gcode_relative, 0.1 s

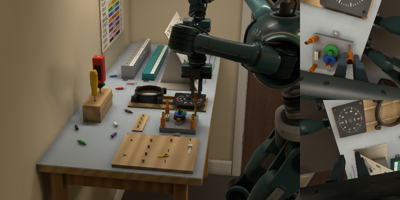R 351 -239 215, -1 -1 -100, 100 1 -1, 24. L 326 -3 100, 0 0 -100, -100 -1 0, 15. Base. Camera 181 1768 809, 17 -91 -38, -98 -18 -1

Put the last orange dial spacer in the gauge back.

T2 G91 G1 X0.3 Y-0.1 Z-4.5 A0.0 B-0.3 C0.0 S7.7
